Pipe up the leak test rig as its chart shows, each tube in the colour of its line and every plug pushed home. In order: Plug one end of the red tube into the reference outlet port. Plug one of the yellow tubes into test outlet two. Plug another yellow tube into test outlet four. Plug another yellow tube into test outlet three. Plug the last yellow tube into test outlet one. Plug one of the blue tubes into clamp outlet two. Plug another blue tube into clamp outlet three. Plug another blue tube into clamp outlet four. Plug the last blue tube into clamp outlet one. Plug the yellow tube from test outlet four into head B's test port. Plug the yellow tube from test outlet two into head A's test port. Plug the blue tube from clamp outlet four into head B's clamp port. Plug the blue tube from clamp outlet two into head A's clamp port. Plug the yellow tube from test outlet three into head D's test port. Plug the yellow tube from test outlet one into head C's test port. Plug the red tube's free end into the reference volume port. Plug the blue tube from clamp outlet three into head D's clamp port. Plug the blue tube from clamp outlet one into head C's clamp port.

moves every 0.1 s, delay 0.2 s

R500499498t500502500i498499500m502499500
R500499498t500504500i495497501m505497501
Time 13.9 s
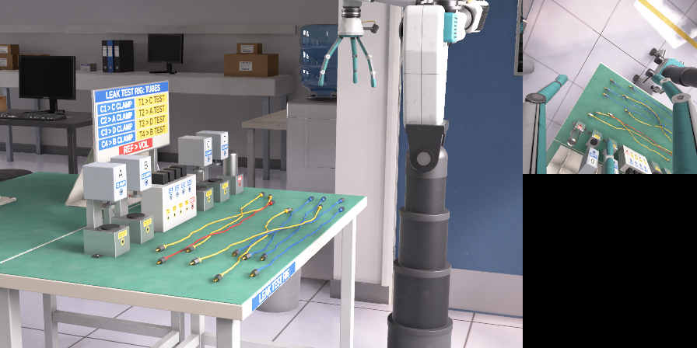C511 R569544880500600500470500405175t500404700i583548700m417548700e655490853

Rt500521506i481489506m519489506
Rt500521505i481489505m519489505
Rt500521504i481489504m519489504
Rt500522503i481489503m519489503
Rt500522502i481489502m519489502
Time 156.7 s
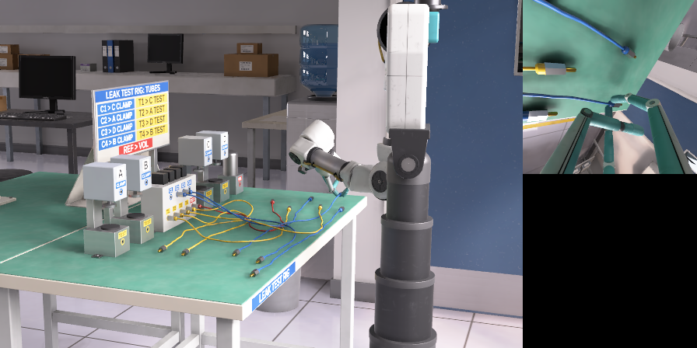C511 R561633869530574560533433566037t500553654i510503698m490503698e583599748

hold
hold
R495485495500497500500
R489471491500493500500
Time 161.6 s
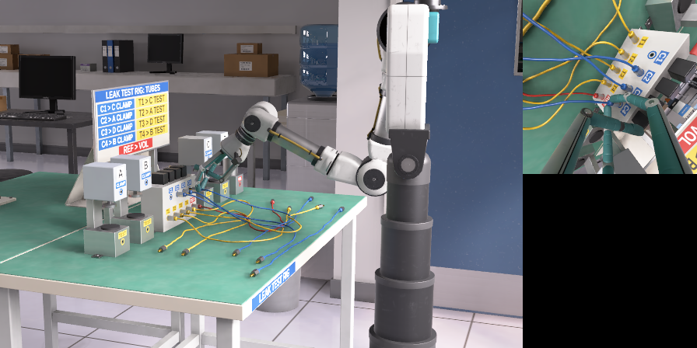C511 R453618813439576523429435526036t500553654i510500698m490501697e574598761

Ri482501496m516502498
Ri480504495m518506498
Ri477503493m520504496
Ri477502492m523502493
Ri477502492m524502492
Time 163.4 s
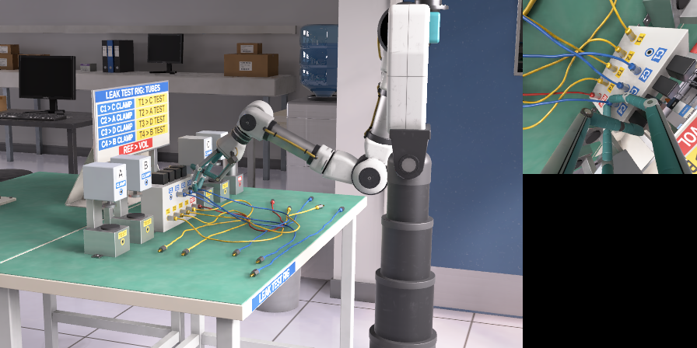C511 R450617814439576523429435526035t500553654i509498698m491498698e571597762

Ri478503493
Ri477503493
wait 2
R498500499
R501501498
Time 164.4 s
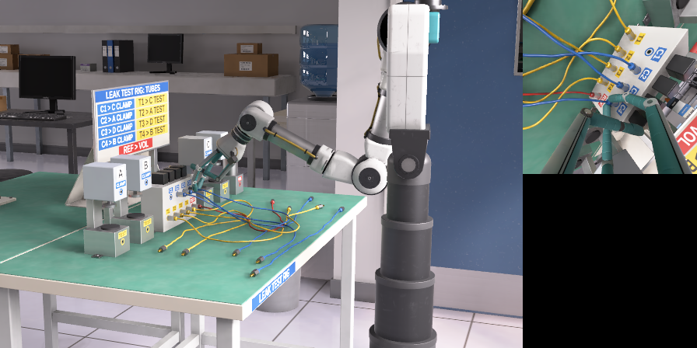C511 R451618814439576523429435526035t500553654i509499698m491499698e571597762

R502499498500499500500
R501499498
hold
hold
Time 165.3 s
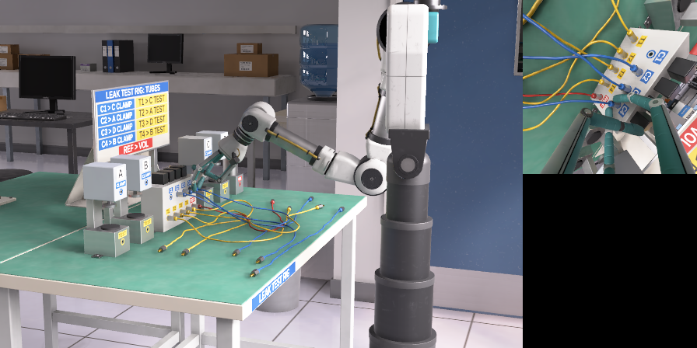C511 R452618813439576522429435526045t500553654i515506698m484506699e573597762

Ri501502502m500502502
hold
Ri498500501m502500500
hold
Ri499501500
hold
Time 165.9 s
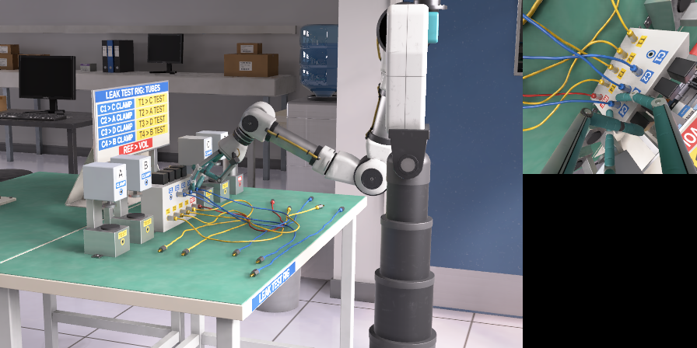C511 R452618813439576522429435526049t500553654i517509700m483510699e573597762

hold
R509490493
R518482486
R526477469500496500500
R530479454500491500500
R528486442500486500500
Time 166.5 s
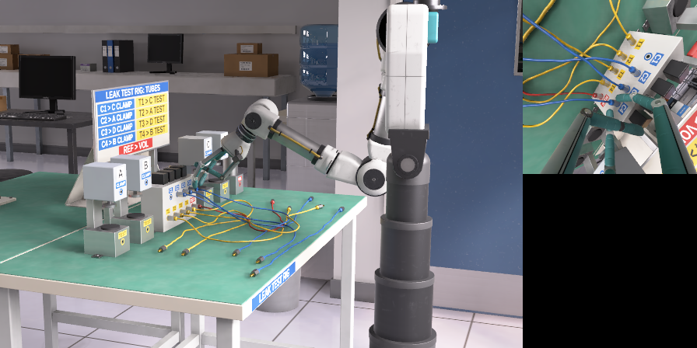C511 R455615811438576522429435526049t500553654i517510699m483510699e574598761

R526492436500482500500
R523497434500480500500
R522498433500478500500
R521499433500477500500
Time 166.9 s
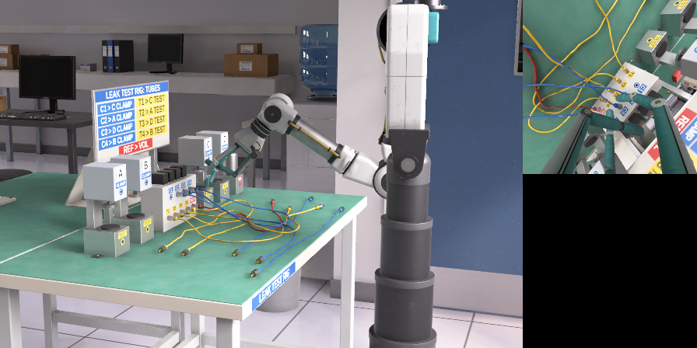C511 R464611792436576513426435514049t500553654i517510699m483510699e584599756

R521499433499476500500
R520500433499475500500
R520500434499474500500
R519500435499474501500
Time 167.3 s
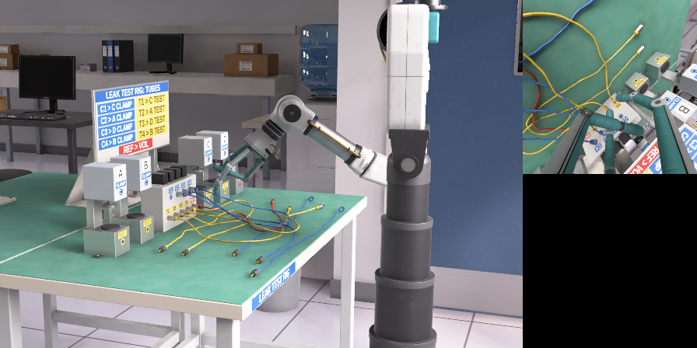C511 R470611769435576496425435495049t500553654i517510699m483510699e595599755

R519499436499474501500
R519500436499475500500
R519499437500475500500
R518500436500474500500e501499508
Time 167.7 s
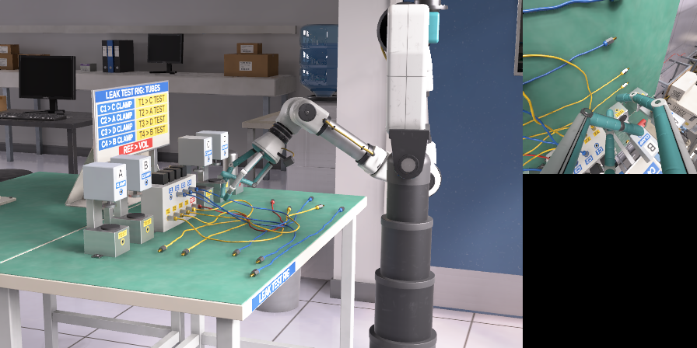C511 R477611747438575477430434473049t500553654i517510699m483510699e602598757

R518500436499474500500e498500506
R518499434499474500500
R518500433499475500500
R518501432499476500500
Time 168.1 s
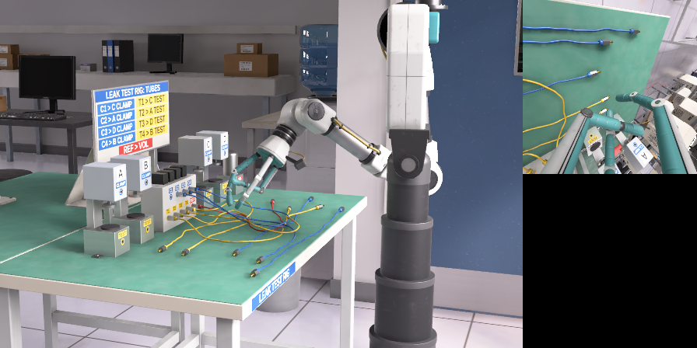C511 R483611725447575460440434455049t500553654i517510699m483510699e603598759

R518505432499476500500e488502496
R517515436499477500500
R516528441499479500500
R512539454500482500500
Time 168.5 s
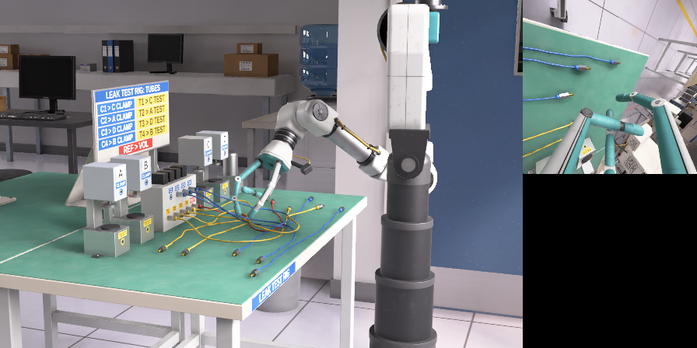C511 R490612702460575447455434440049t500553654i517510699m483510699e599598759

R509544467500485501500
R506541481500490501500e503499505
R504533489499494500500
R502520494
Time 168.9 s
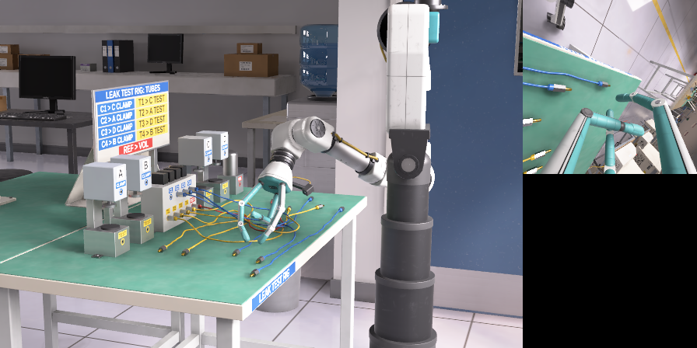C511 R494625687471575440468434432049t500553654i517510699m483510699e597598759

R501510497
hold
hold
hold
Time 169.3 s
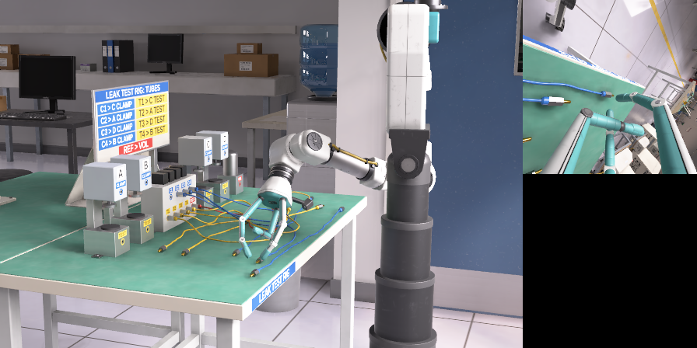C511 R495632685474574438470433432049t500553654i517510699m483510699e598598760

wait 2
R500510499500499501500
R500520500
R501525500501498501500
R501522500
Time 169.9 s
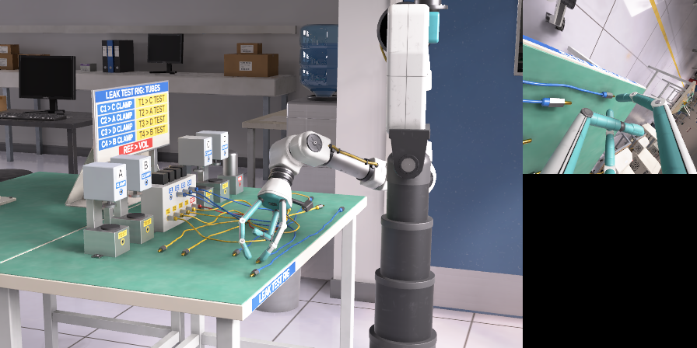C511 R495633685474574438471433432049t500553654i517510699m483510699e598598760

R501514499
hold
hold
hold
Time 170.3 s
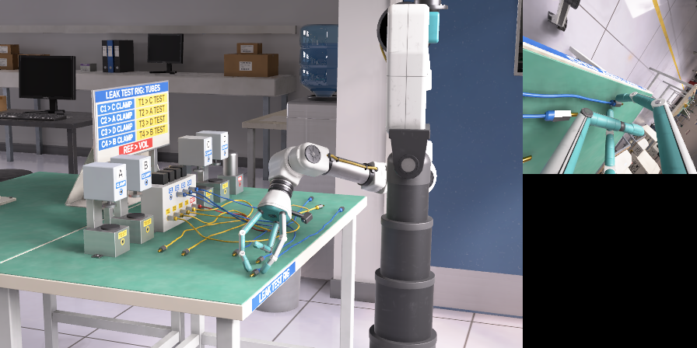C511 R495640685474574438472433431049t500553654i517510699m483510699e599598761

hold
Ri495497501m505497501
Ri492495498m508495498
Ri491494498m509495498
Ri489493496m511494496
Ri490493496m510494496
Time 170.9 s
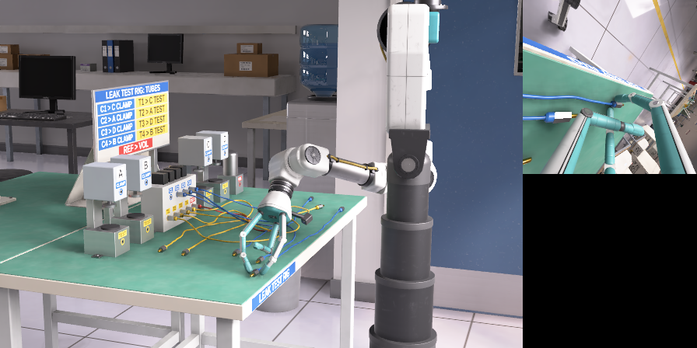C511 R495640685474574439472433431043t500553654i513508700m487508700e599598761

Ri490493496m510495496
Ri490495496
Ri491496497m509497497
hold
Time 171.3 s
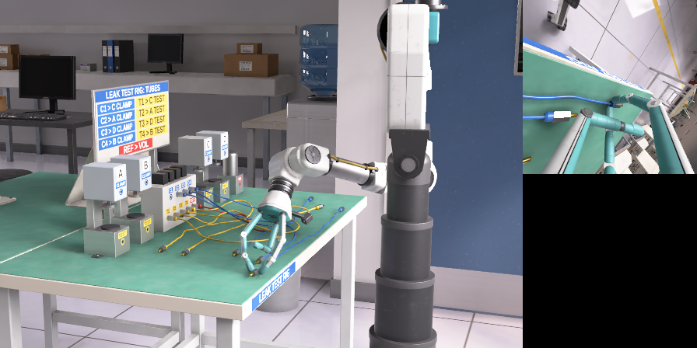C511 R495640685474574438472433431037t500553654i510505698m490504698e599598761

hold
R500500500
R500499500m509498498
R500496500
R501493500
R501488499
R501483499
R500479498e496501498
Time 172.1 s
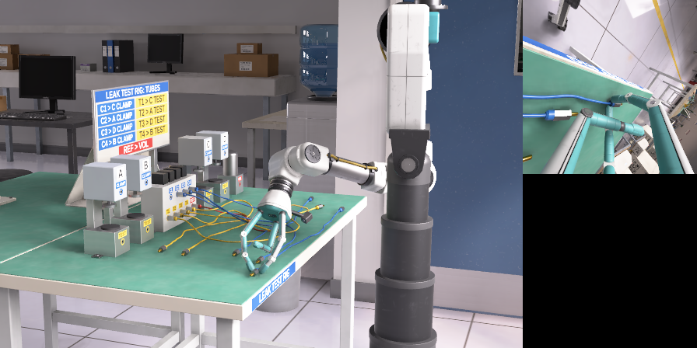C511 R495639686474575439472433431037t500553654i510503698m490503698e599598761

R500477499e495501497
R500482499e496501497
Re498500499
hold
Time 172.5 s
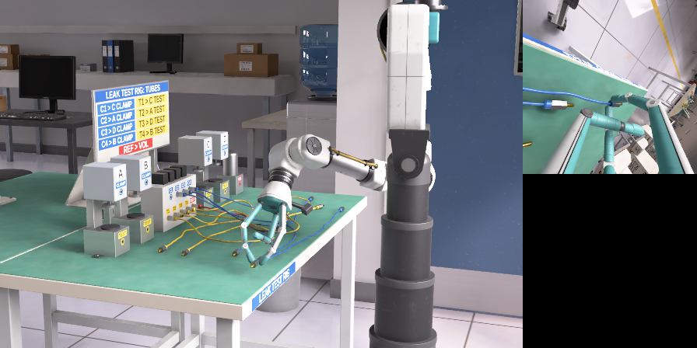C511 R495633685474574439472433431036t500553654i510503698m490503698e598598761

R501498499
hold
hold
R498486505500503500500
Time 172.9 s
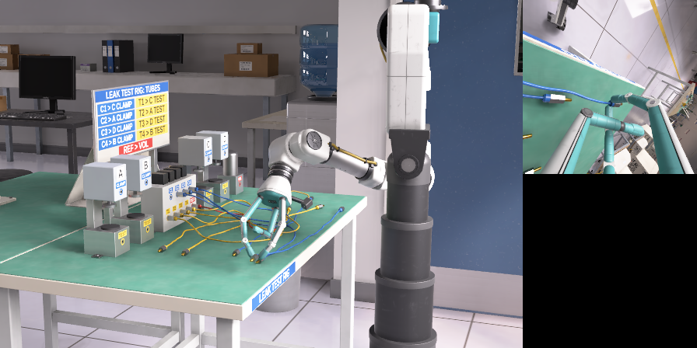C511 R495631686474574439472433431036t500553654i510503698m490503698e597598760

R495472512500507500500
R491458522500513500500
R488453531500519499500e502500491
R484458540500522499500e503500489
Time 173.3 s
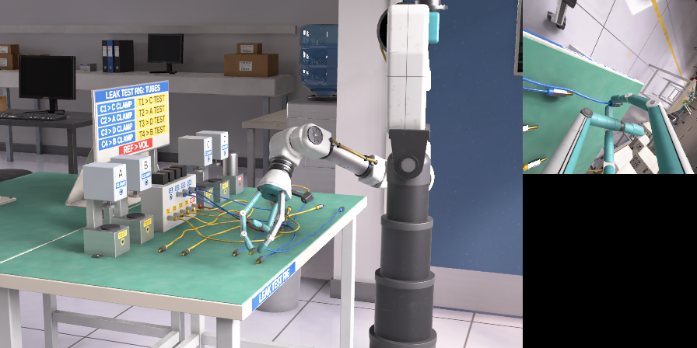C511 R494626688471574440469433432036t500553654i510503698m490503698e597598760

R481467546500524499500
R479479549500525500500
R479489550501525500500
R479495549501525500500
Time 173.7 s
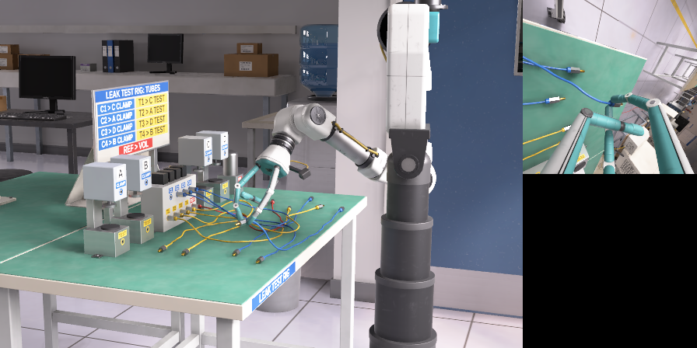C511 R487613702458575448453433442037t500553654i510503698m490503698e598598757

R480498548501525500500
R480499547500525500500e503501485
R480500546500525500500e500501482
R480500546501525500500
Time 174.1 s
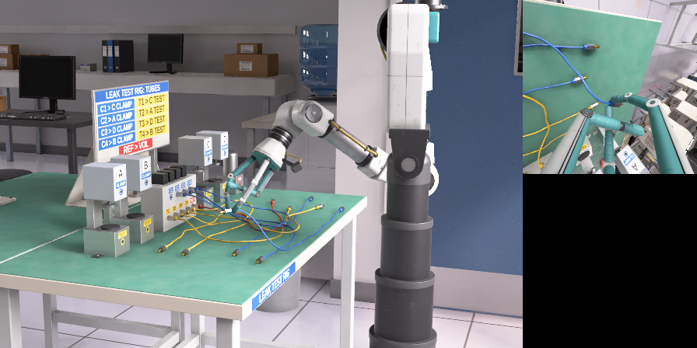C511 R479611719446575462438434458037t500553654i510503698m490503698e599598755

R480500545501525500500
R479499545501526500500
R479499546501526500500
R478499547501525500500
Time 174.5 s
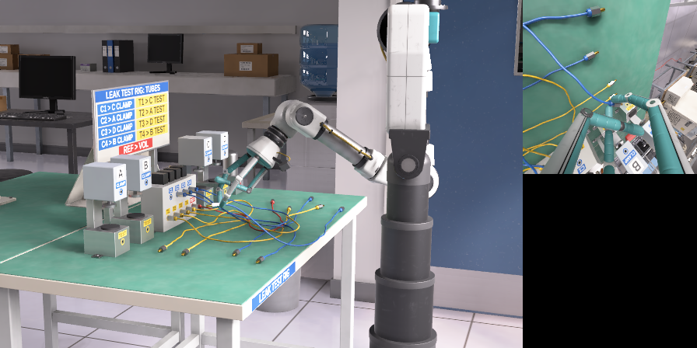C511 R472612736438575479429434477037t500553654i510503698m490503698e598599749

R478499548501525500500
R476499550500525500500
R475499551500525500500
R474500554500525500500
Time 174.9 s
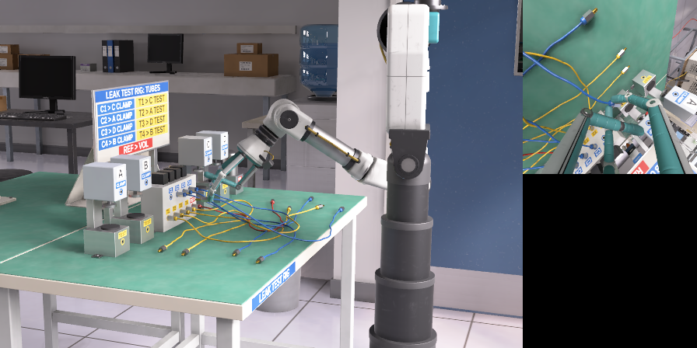C511 R464612753434575497425434498037t500553654i510503698m490503698e592599744

R473501555501525500500
R473508550501522500500
R474514541501518500500
R477518528
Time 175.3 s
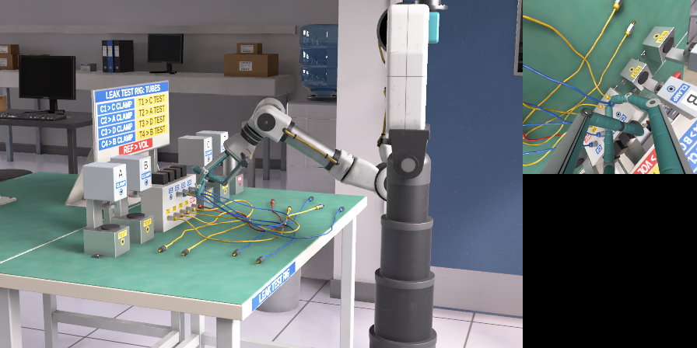C511 R455612773436576515427435519037t500553654i510503698m490503698e581598742

R480516517501506500500
R487510508
hold
hold
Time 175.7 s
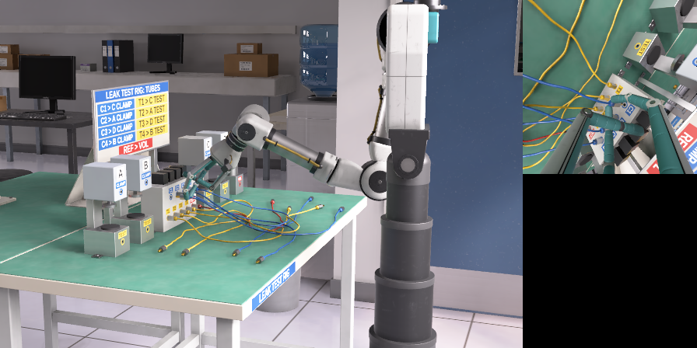C511 R447618783439576523429435528037t500553654i510503698m490503698e573597742

R500499499
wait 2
R500497500
R500496502
R499496502
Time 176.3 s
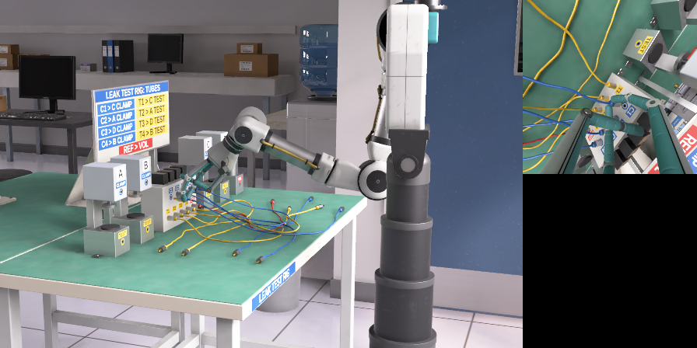C511 R446619783439576524430435528037t500553654i510503698m490503698e571597743

hold
R499498500
R498499500
R497499500
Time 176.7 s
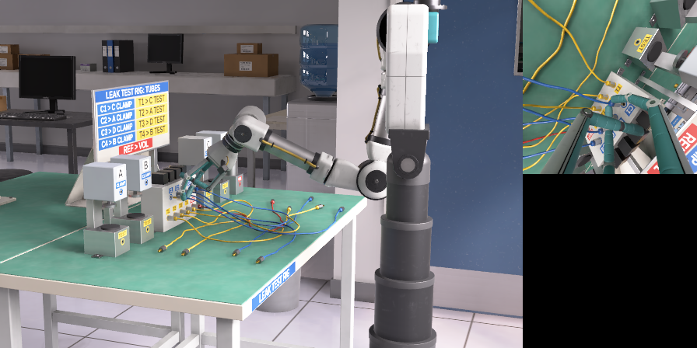C511 R446618784439576524430435528037t500553654i510503698m490503698e571597743

R496499501
R496499501
R496498501
R497498500
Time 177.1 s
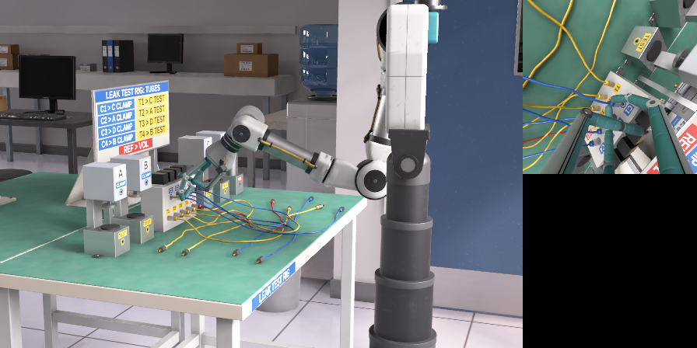C511 R445618784439576524430435528037t500553654i510503698m490503698e570597744

R497497500
R497497500
R496497501
hold
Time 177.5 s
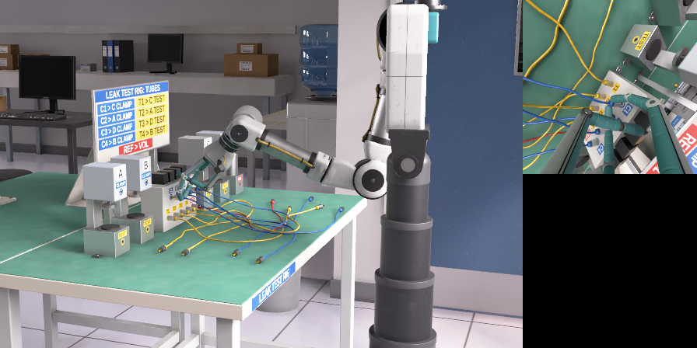C511 R443618785439576524430435528036t500553654i510502698m490503698e568597744

hold
hold
hold
Ri484502498m516499497
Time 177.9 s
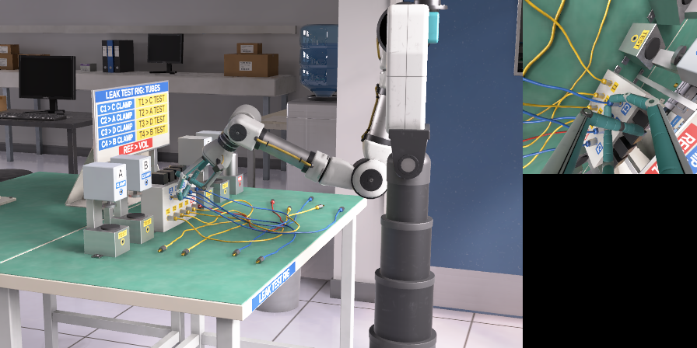C511 R443618785439576524430435528036t500553654i510499697m490501698e567597744

Ri482506498m519502496
Ri482505498m521504495
Ri479504494m523502492
Ri477502492m523502492
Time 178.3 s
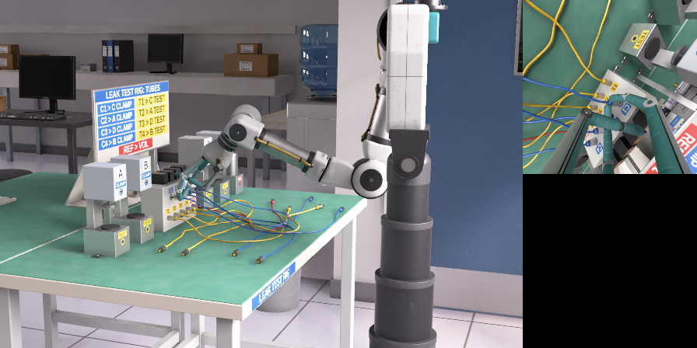C511 R443618785439576524429435528035t500553654i509499699m490501699e567597744

R499499499m523502492
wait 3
R499499498
R498499498
R496498498
R494497499
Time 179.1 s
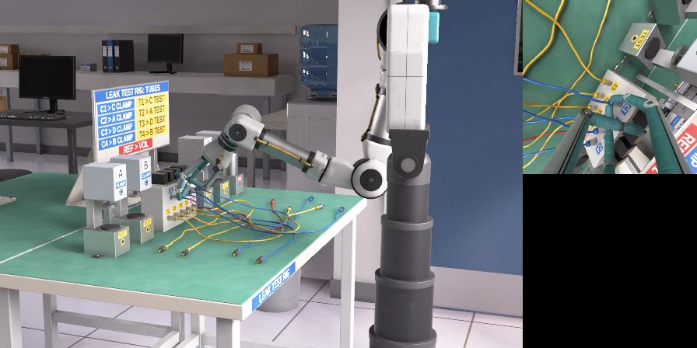C511 R443618785439576524430435528035t500553654i509501699m491503699e567597744

R492497500
R491498501
R490498501i489500496m511498496
R490497502i481501493m519498493
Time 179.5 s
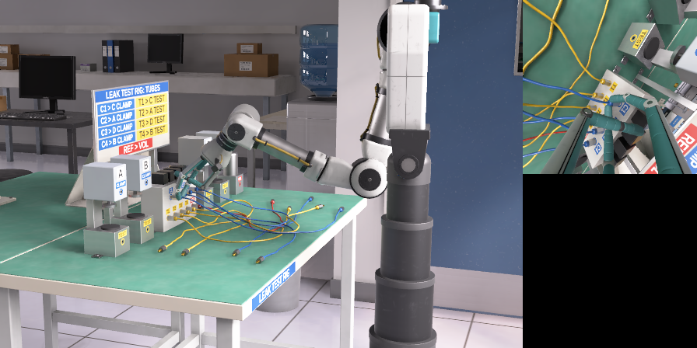C511 R442618785440576524429435528035t500553654i509500699m491502699e566596744

R490497502i477502492m523502492
R492498502i477502492m523503493
Rm522503494
Ri477503493m521503494
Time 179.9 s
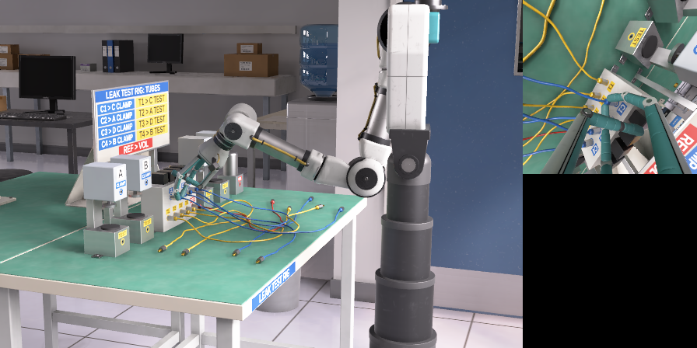C511 R440617786440576524429435528037t500553654i509495697m490495696e564596745

R494499501
hold
R495499500500500501500
hold
R495499500
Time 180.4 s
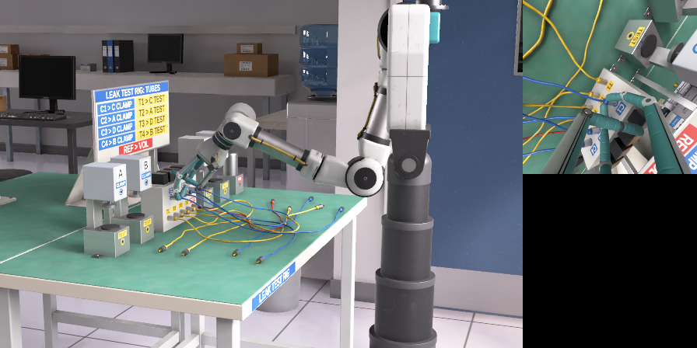C511 R439617786440576524429435528039t500553654i509492696m490493696e563596745

R493498501
R492497501
R491497502
R491498502
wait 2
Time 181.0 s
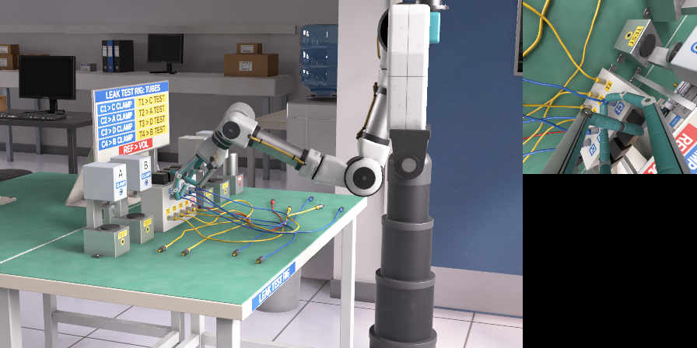C511 R438617786440576524429435528039t500553654i508492696m490492696e562595746

hold
R498500499
R502501498
R505501497
R506502496
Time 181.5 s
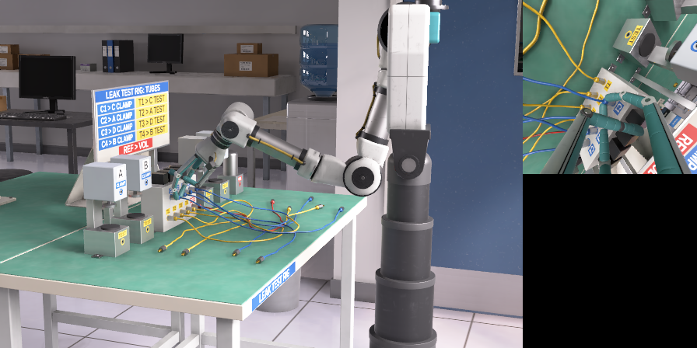C511 R438617786440576524429435528040t500553654i508491696m490491696e562595746

R505501497
hold
hold
hold
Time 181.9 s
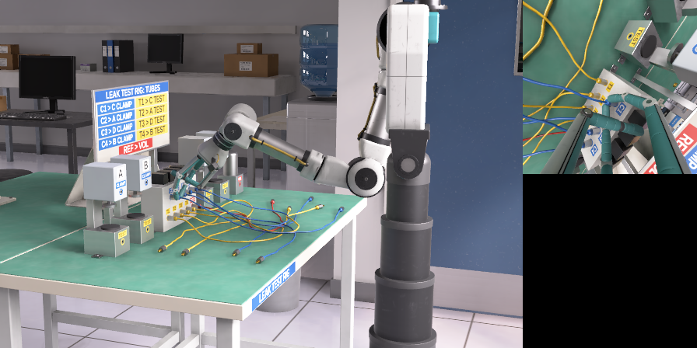C511 R440617786439576524430435528036t500553654i508497698m490497697e564596745

hold
Ri508504498m492505499
Ri507504498m493504498
Ri507503498m493503498
Ri511507501m492505501
